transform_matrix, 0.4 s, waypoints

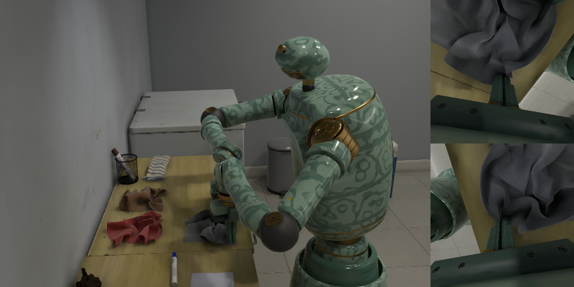R 393 47 764, 0 -1 -100, 99 11 0, 2. L 395 187 764, -1 0 -100, -97 -23 1, 2. Base. Camera 476 1404 1482, -3 -94 -33, -100 4 -3
right matrix: -0.107 0.994 0.000 0.393 0.994 0.107 -0.011 0.047 -0.011 -0.001 -1.000 0.764; gripper: 0.002
left matrix: 0.229 -0.973 -0.005 0.395 -0.973 -0.229 -0.004 0.187 0.003 0.006 -1.000 0.764; gripper: 0.002
base: 0.000 0.000 0.000

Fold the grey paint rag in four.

right matrix: -0.083 0.997 0.001 0.396 0.997 0.083 -0.008 0.042 -0.008 0.001 -1.000 0.781; gripper: 0.000
left matrix: 0.192 -0.981 -0.014 0.398 -0.981 -0.192 -0.007 0.186 0.005 0.015 -1.000 0.781; gripper: 0.000
